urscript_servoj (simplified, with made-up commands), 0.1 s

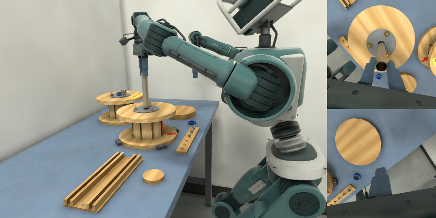R joints 111 84 -86 107 -80 113 -126, 355 -433 218, 0 0 -100, -47 -88 0, 0. L joints 117 0 -92 57 -66 103 -77, 491 -31 291, 1 0 -100, 69 -72 0, 25. Torso joints 327. Base. Camera 81 904 424, 32 -91 -28, -95 -32 -5
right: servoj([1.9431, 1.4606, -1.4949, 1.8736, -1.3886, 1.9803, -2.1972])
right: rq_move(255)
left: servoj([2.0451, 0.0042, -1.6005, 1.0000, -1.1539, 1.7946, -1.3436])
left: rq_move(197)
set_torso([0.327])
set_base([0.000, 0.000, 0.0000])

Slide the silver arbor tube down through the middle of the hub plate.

left: servoj([2.0382, 0.0103, -1.6027, 1.0110, -1.1573, 1.7877, -1.3422])
left: rq_move(255)
